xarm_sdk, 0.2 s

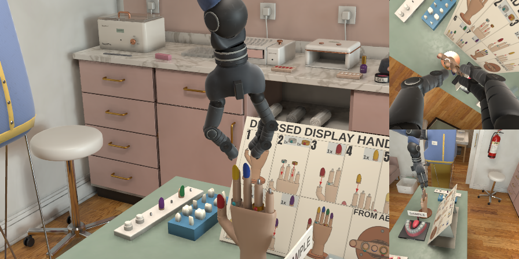R 857 -45 293, 6 15 -99, 85 51 13, 22, tips 0 -23 176, 15 22 178, -15 21 178. Camera 1250 -1059 715, -42 85 -33, 90 43 -3
arm.set_servo_cartesian([857.0, -44.5, 293.0, 172.4, -5.2, 121.9])
arm.set_gripper_position(123)
arm.move_thumb(0.0, -23.0, 176.4)
arm.move_index(15.2, 21.9, 178.3)
arm.move_middle(-15.2, 21.1, 177.6)

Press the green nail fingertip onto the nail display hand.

arm.set_servo_cartesian([828.5, -16.7, 293.9, 168.0, -1.9, 125.7])
arm.set_gripper_position(97)
arm.move_thumb(0.0, -20.5, 175.9)
arm.move_index(15.2, 19.9, 177.8)
arm.move_middle(-15.2, 20.3, 177.6)
